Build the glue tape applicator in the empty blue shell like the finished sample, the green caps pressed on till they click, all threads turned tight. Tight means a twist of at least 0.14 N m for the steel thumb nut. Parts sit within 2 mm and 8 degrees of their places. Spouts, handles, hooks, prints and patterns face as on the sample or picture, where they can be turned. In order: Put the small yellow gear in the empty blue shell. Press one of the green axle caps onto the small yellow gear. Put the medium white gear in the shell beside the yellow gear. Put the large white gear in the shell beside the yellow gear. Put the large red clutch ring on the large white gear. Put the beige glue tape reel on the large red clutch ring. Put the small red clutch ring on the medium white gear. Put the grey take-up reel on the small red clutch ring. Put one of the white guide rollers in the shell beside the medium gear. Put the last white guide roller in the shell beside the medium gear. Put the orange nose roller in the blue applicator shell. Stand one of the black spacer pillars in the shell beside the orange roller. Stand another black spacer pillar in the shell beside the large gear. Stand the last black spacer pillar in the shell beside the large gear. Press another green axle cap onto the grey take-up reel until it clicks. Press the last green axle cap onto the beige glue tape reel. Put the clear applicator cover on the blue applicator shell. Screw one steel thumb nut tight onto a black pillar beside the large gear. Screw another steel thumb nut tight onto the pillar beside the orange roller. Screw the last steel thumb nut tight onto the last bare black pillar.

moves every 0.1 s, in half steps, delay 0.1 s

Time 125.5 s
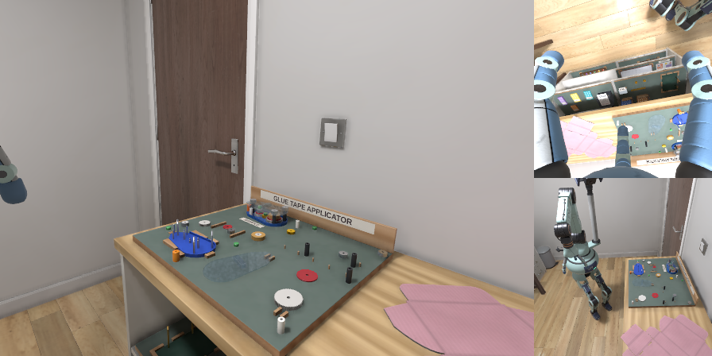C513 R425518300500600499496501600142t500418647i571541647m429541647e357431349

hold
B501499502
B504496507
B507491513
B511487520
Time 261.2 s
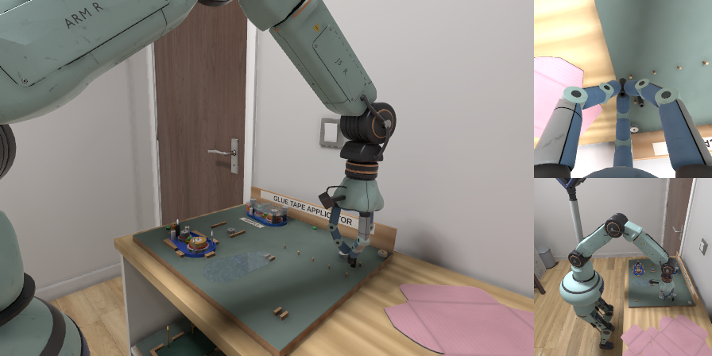C513 R545562381501600500492500600006t500489646i509505646m490506646e482451350

R420458520
R403486524
R395498526
R395500526
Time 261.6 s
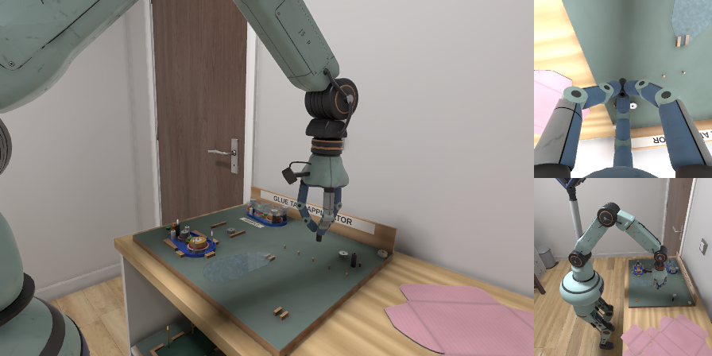C513 R524554386501600500492500600006t500489646i509505646m490506646e466437350

R396500525
R396500525
R397500526m511493493
R397500526
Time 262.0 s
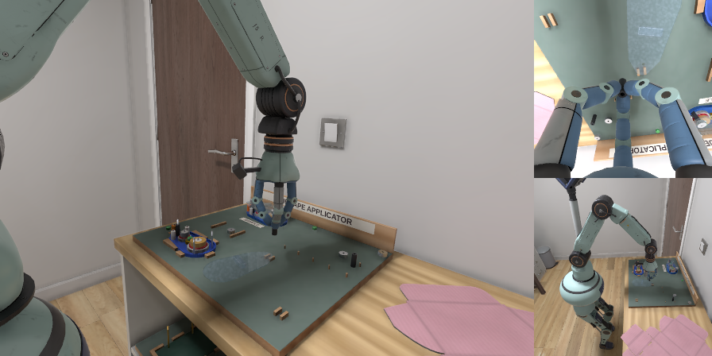C513 R501554392501600500492500600006t500489646i509505646m490506646e455431350

R395500526
R395500526
R395500526
R397500526
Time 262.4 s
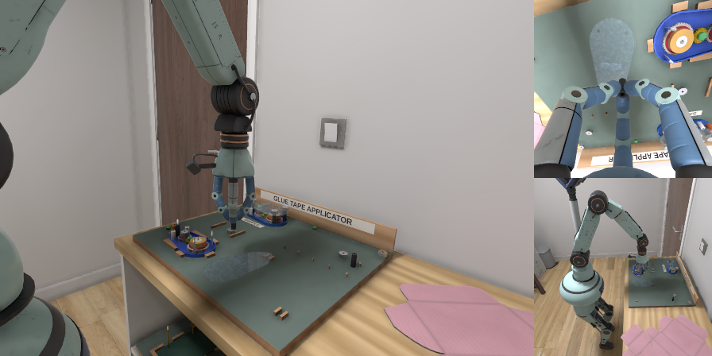C513 R478554398501600500492500600006t500488646i509505646m490506646e444427350

R405508523
R417518522
R445530513
R476534505
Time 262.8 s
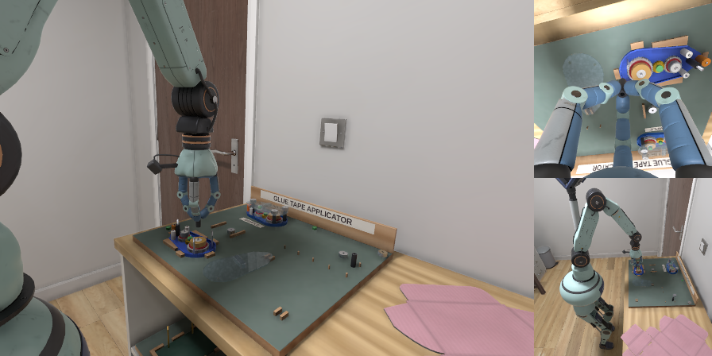C513 R461557403501600500492500600006t500488646i509505646m490506646e439426352

R494524502
hold
hold
hold
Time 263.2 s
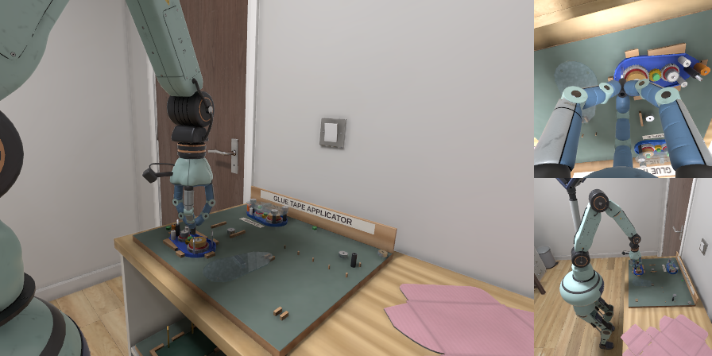C513 R460561403500600500492500600006t500488646i509505646m490506646e440428356

R502502499
R500506497
R500510500
R501508502
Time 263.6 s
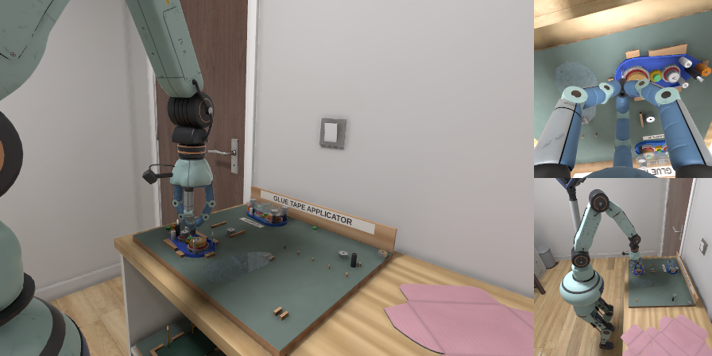C513 R460562403500600501492499600006t500488646i509505646m490506646e440429356

R501508502
R500508500
R500510500
R500510500
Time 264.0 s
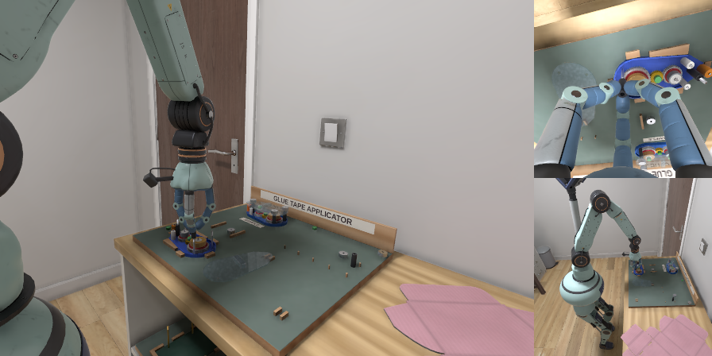C513 R460564403500600500492500600006t500488646i509505646m490506646e441429357

R500510500
R500510500
R500512500
R500512500
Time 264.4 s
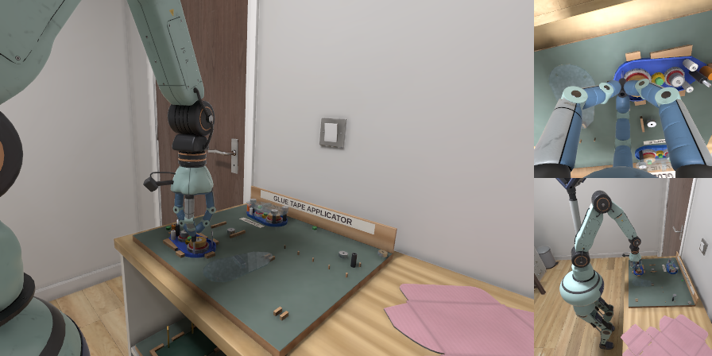C513 R460566403500600501492499600006t500488646i509505646m490506646e442431359

R500510500
R500510500
R500510500
R500512500
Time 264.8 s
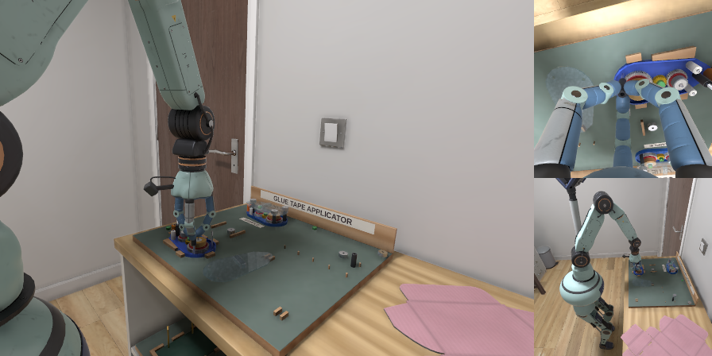C513 R460569403500600501492499600006t500488646i509505646m490506646e442432361

R500512500
R500510500
R500510500
R500510500
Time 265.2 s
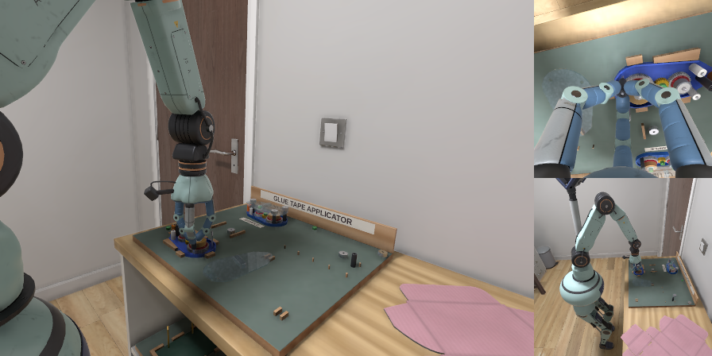C513 R460571403500600500492500600006t500488646i509505646m490506646e443433363

R500510500
R500512500
R500512500
R500510500
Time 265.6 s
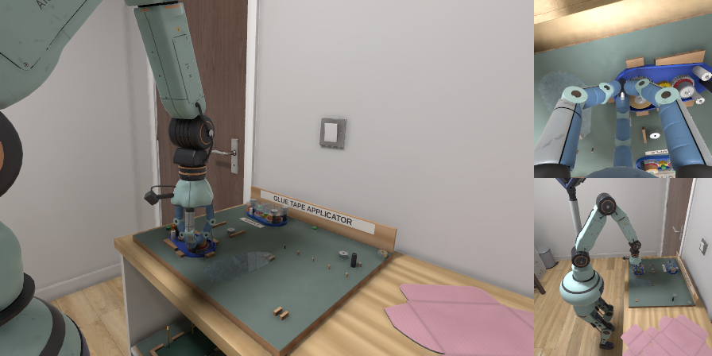C513 R460574403500600500492500600006t500488646i509505646m490506646e444435365

R500508500
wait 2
Rt500507497i490495495m508495496
Rt500502499i497498499m503498499
R500500500t500499500i501500500m499501500
Rt500497500i503501500m497501500
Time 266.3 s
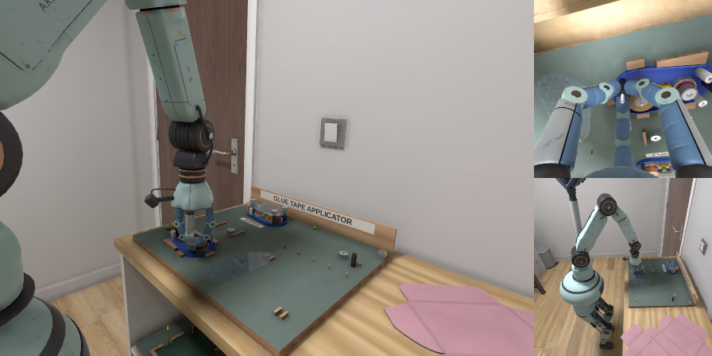C513 R460575403500600501492499600008t500488646i510505646m490506646e444435365

Rt500495500i504502500m496502500
Rt500493500i507505500m494504500
Rt500495500i506504500m496503500
hold
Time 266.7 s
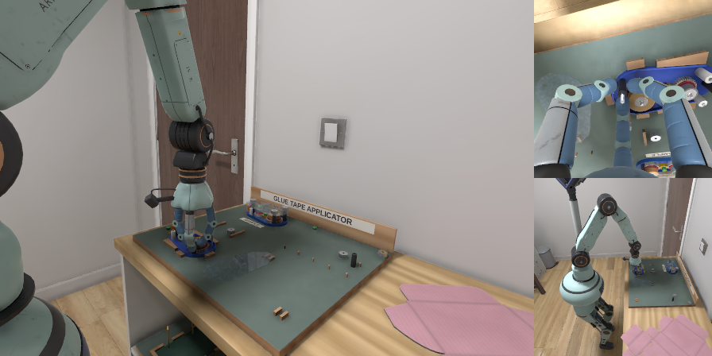C513 R460575403500600501492499600021t500481646i516509646m484509646e444435365

Rm499501501
R500498500
R500494500
R500480500
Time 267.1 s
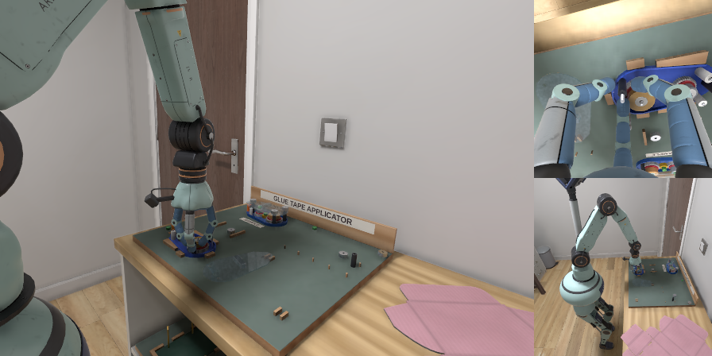C513 R460574403500600500492500600024t500480646i518510646m483510647e444435365

R503462500
R510440500500502500500
R526428498498506501500
R559448496498508501500
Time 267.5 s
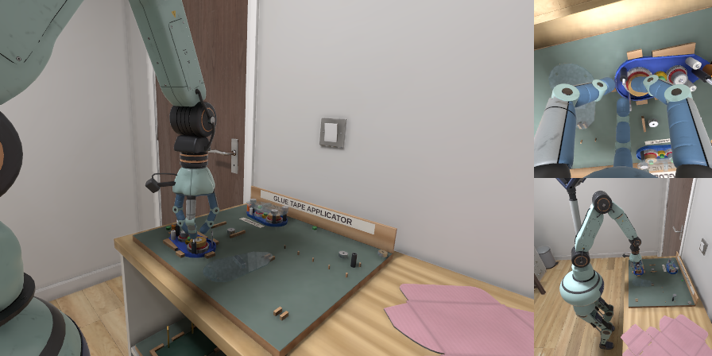C513 R462562403500600500494500600024t500480646i518510646m483510647e441429357

R591480495500510500500t500500501
R606498496500510500500
R609500496499510498500
R605500494499510498500
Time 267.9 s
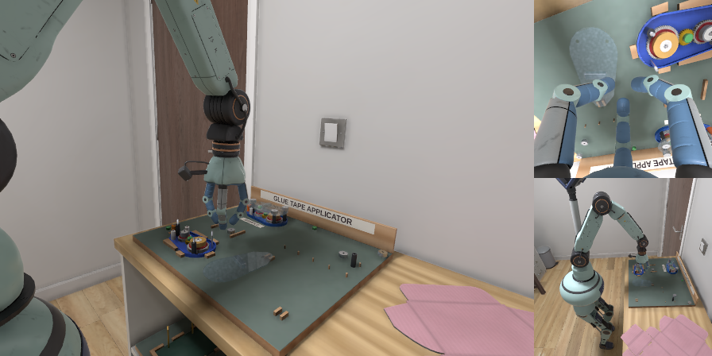C513 R484559402499600500501500600024t500480647i518510646m483510647e450432356

R605500494500508500500
R608502494500508500500
R608502494500510497500
R607500493500510497500
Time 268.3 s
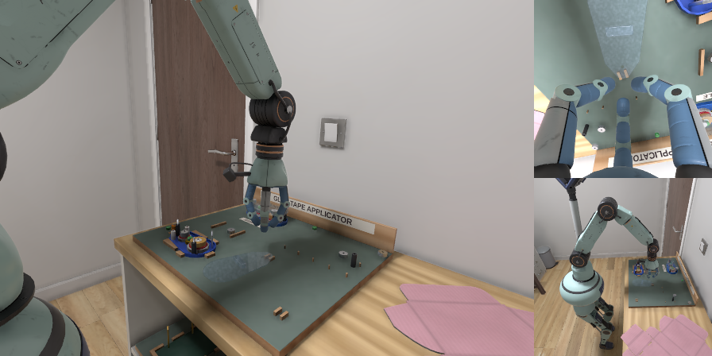C513 R505559400499600500507500600024t500480647i518510646m483510647e458436356

R605500494499510498500
R606500496499510498500
R606502496502510499500
R605502494502510499500
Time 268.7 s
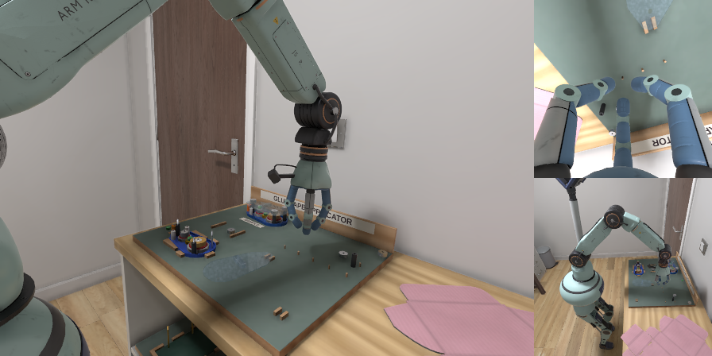C513 R531559398499600500515500599024t500480647i518510646m483510647e473447357

R604504492500510497500
R594516495500508497500
R576532496499508498500
R546540498500510500500
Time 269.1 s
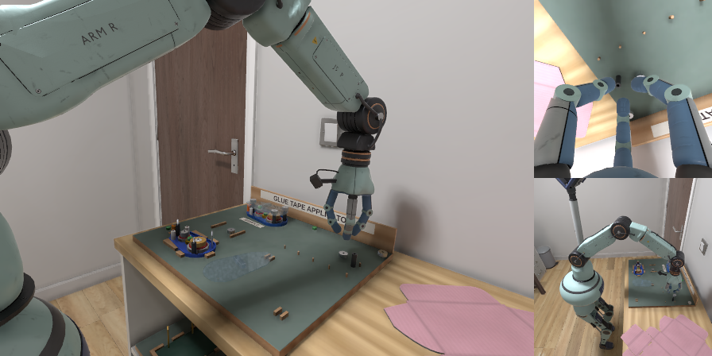C513 R549562397499600500521500598024t500480647i518510646m483510647e482457357

R520538500502510499500
R504524499
hold
hold
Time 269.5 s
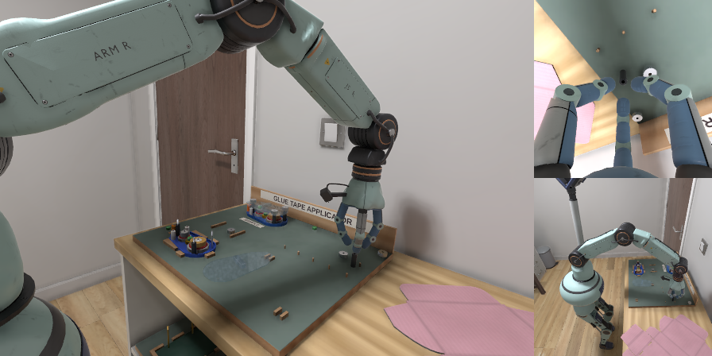C513 R554568397499600500526500596024t500480647i518510646m483510647e488465358

hold
R497516500
R497530500
R500532500
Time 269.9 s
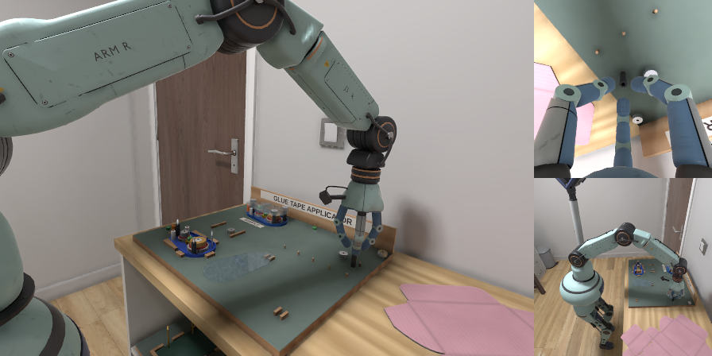C513 R553572397500600500526500596024t500480647i518510646m483510647e488466359

R500522500499500498500
R500514500
hold
R500500500
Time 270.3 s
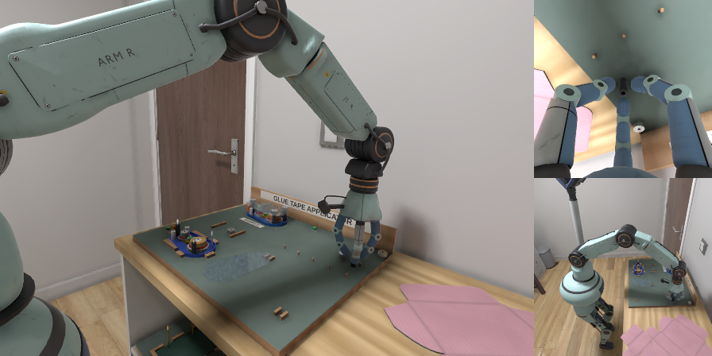C513 R553575397500600500526500596024t500480647i518510646m483510647e489467360

hold
Rt500506500i497498501m505497500
hold
Rt500506499i496498500
Rt500506500i495497500m505497500
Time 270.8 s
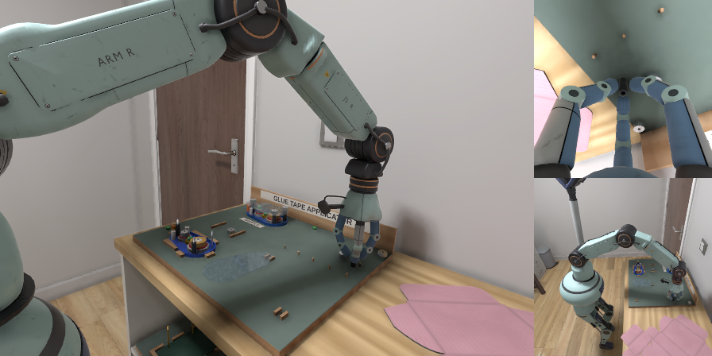C513 R553575397500600500526500596016t500485647i515509647m487508647e489467359

Rt500505500i495497500m505497500
Rt500505500i495497500m505497500
Rt500502499i498499499m502498499
Rt500506496i493496495m507495495
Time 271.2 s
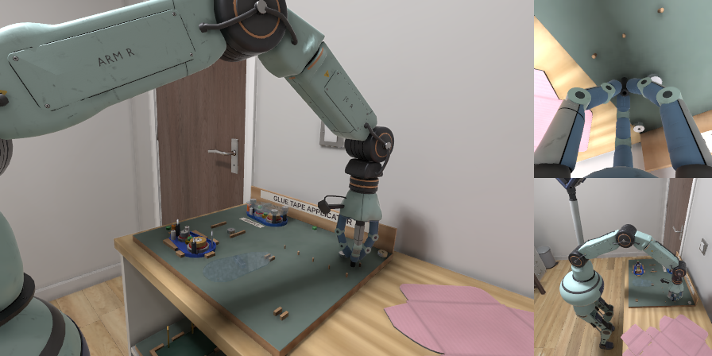C513 R553575397500600500526500596008t500490647i512507648m490506648e489467359

Rt500509494i488493492m512493491
Rt500511494i485492491m515492490
Rm514492492
Rm513493492
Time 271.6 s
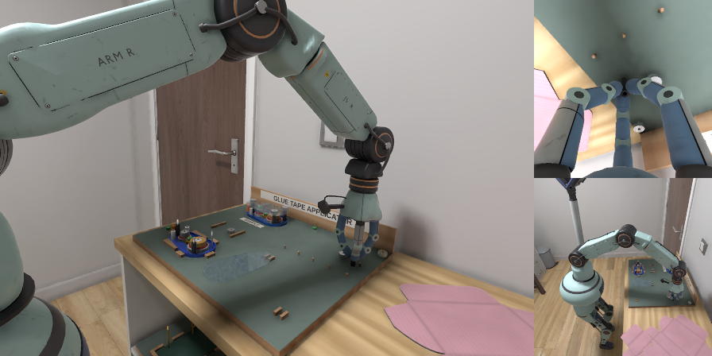C513 R553575397500600500526500596006t500491646i511506646m491505646e489467359

hold
Rm514493492
hold
R500498500
R500488500
R500474500
